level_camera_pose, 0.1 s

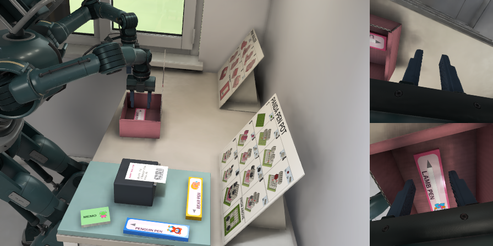R -129 697 1307, -1 100 1, 100 1 3, 55. L -196 607 1454, 1 100 1, -11 -1 99, 28. Base. Camera 1534, 4 51 86, 100 -8 0
R468674577499600501600501503055 L451652614501600501489499599028 B500500500

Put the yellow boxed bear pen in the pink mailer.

R467664575498600500600501503055 L451652613
